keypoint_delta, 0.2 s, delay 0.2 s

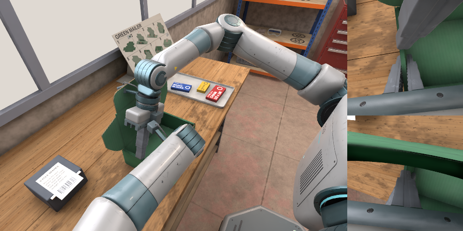R -107 517 398, -18 94 -30, 47 35 81, 0. L -90 579 380, -46 85 27, 51 0 86, 9. Base. Camera 606, 0 66 75, 100 0 0

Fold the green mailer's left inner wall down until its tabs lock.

R499516498502501503502501503 L500500500499499496503499504 B500500500
